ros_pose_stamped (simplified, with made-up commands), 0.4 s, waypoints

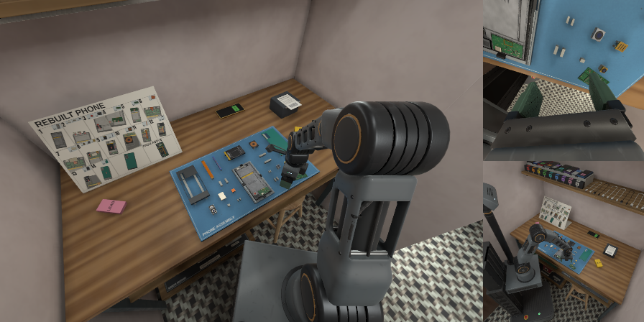R 441 65 70, -1 1 -100, 96 -29 -1, 80. Base. Head 10 53. Camera 13 179 696, 60 10 -80, 17 -99 0
pose: {position: {x: 0.4407, y: 0.0649, z: 0.0704}, orientation: {x: -0.804, y: -0.595, z: 0.000, w: 0.004}}
gripper: {position: 0.0804}
base: {forward: 0.0000, left: 0.0000, turn_left: 0.000}
head: {pan: 0.168, tilt: 0.920}

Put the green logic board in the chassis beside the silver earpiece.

pose: {position: {x: 0.4786, y: 0.0206, z: 0.0584}, orientation: {x: -0.953, y: -0.304, z: 0.001, w: 0.004}}
base: {forward: 0.0000, left: 0.0000, turn_left: 0.001}
head: {pan: 0.163, tilt: 0.919}
